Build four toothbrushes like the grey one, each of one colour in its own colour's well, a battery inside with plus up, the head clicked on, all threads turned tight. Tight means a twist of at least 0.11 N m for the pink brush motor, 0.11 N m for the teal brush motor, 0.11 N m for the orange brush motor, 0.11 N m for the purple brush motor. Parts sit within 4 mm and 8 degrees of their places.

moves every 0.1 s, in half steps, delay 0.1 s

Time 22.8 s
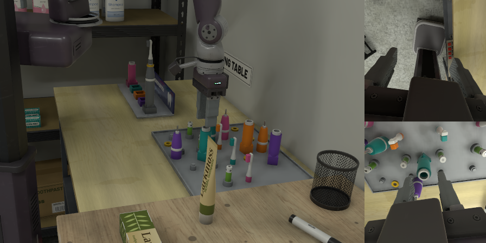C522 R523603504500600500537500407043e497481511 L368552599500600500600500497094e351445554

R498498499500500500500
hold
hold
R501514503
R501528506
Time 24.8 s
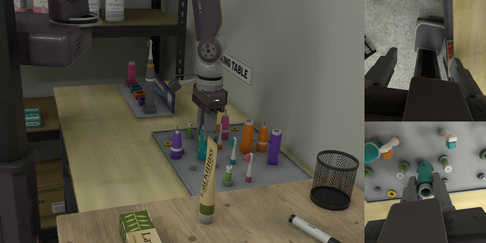C522 R523613505500600500537500407028e501489510 L368552599500600500600500497094e351445554

R479414525500512500500
R459430550500514500500
R442456572502514501500
R433474583502514501500
R431480587501512503500
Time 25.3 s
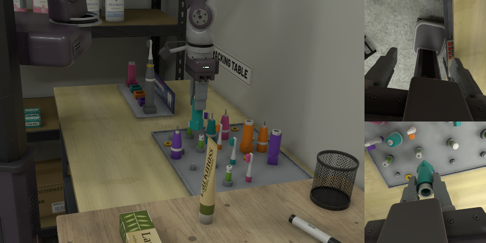C522 R517595512501600499528499404028e492472518 L368552599500600500600500497094e351445554

R429482585501512503500
R429482585502512501500
R428482587503514499500
R428482587502514501500
R427482586502512501500
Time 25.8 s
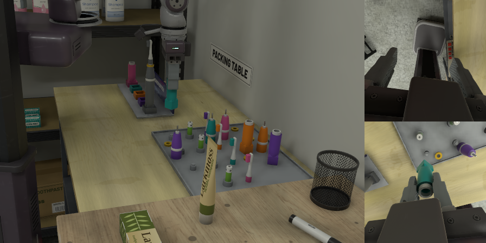C522 R497590537501600499515499401028e482465535 L368552599500600500600500497094e351445554

R428482587502512501500
R430482588502512501500
R431482591503512502500
R434482593503514502500e447486554
R442482596501514503500e448490548
